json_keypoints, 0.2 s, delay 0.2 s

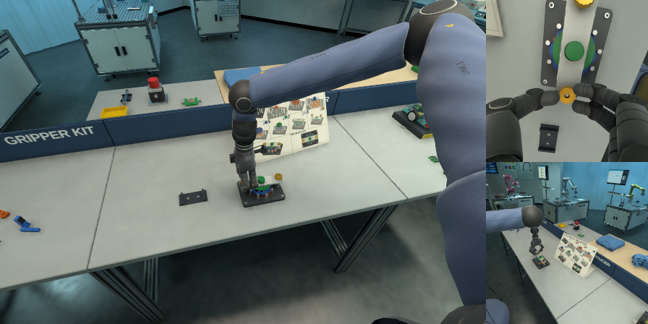R 704 -158 78, 1 0 -100, -100 -10 -1, 19, tips 0 -23 159, 15 18 160, -15 19 161. Base. Head -13 44. Camera 138 -25 754, 70 -16 -70, -23 -97 0
{"arm": {"points": [703.2, -158.5, 198.3, 723.7, -156.1, 78.5, 685.1, -159.9, 78.1], "thumb": [0.0, -22.6, 158.7], "index": [15.2, 18.2, 160.4], "middle": [-15.2, 19.1, 161.0]}, "base": [0.0, 0.0, 0.000], "head": [-0.228, 0.769]}

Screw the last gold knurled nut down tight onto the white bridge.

{"arm": {"points": [702.1, -156.7, 196.8, 712.4, -164.2, 76.9, 693.5, -148.9, 76.8], "thumb": [0.0, -15.4, 155.5], "index": [15.2, 12.9, 157.8], "middle": [-15.2, 12.0, 157.6]}, "base": [0.0, 0.1, 0.000]}
